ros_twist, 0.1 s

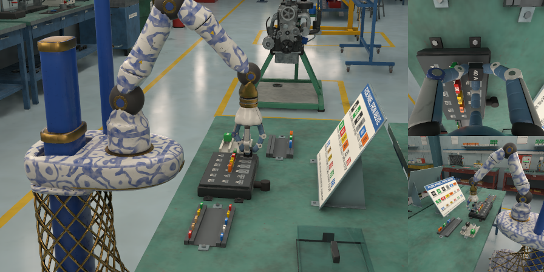R 446 56 66, 1 1 -100, 87 -50 0, 24, tips 0 -22 145, 19 10 145, -15 8 143. Base. Camera 630 -1707 705, -18 93 -32, 98 18 -1

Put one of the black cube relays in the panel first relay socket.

twist: {linear: {x: 0.007, y: 0.002, z: -0.010}, angular: {x: 0.00, y: 0.00, z: 0.00}}
gripper: {position: 0.009}
thumb: {thumb_x: 0.000, thumb_y: -0.007, thumb_z: 0.010}
index: {index_x: -0.012, index_y: 0.031, index_z: 0.006}
middle: {middle_x: 0.025, middle_y: -0.004, middle_z: -0.022}
cmd_vel: {linear: {x: 0.000, y: 0.000}, angular: {z: 0.00}}
